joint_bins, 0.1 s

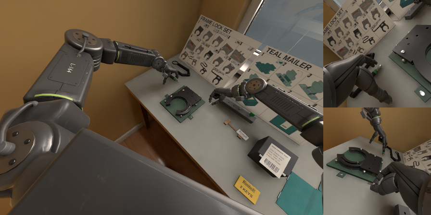R joints 71 33 -89 70 116 -49 -29, 562 -73 848, -29 21 -93, 55 84 1, 0, tips 15 30 105, 13 50 105, 6 37 57, -8 34 51, -18 34 46. L joints 90 38 -120 75 95 -24 6, 634 196 842, 0 0 -100, -85 53 0, 81, tips 13 11 103, 20 -89 104, 6 -90 105, -9 -33 55, -18 -33 50. Torso joints 712. Base. Camera 119 28 1368, 49 22 -84, 40 -91 0

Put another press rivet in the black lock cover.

135 126 119 135 114 138 139 2 128 128 128 128 128 128 128 128 128 128 128 128 128 128 128 128 128 128 128 128 128 128 255 128 128 128 128 128 128 128 128 128 128 128 128 128 128 128 128 128 128 128
